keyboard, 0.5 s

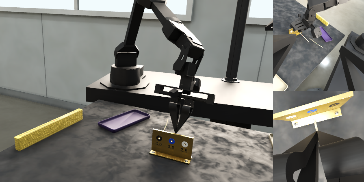R 116 273 576, -15 95 -27, -91 -3 40, 1. L 397 23 713, -92 37 -15, -17 -3 98, 66. Camera 1130, 1 29 96, 100 -4 0

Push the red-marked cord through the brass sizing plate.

R> a1 f2 s3 x1
